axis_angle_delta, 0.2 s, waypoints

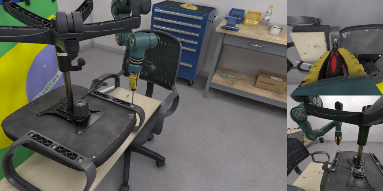R 115 -160 892, -7 3 -100, 24 -97 -5, 15. Base. Camera 529 -955 1425, -34 76 -55, 89 45 7

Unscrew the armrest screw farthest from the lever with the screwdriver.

position: 0.0 0.0 -0.6; rotation: 0.00 0.00 1.00 5.5; gripper: 0.4
base: 0.0 0.0 0.0
